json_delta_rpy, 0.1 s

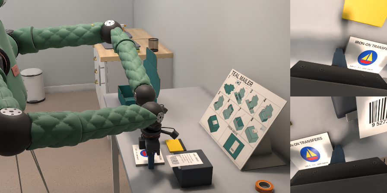R 662 -515 14, -1 0 -100, -10 -100 0, 0. L 680 -331 15, 0 0 -100, -10 -100 0, 0. Base. Camera 410 -1562 700, 20 91 -36, 98 -22 0

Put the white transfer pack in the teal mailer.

{"right": {"position": {"x": 0.1, "y": 3.8, "z": 0.0}}, "left": {"position": {"x": -0.4, "y": -3.5, "z": -0.2}}}
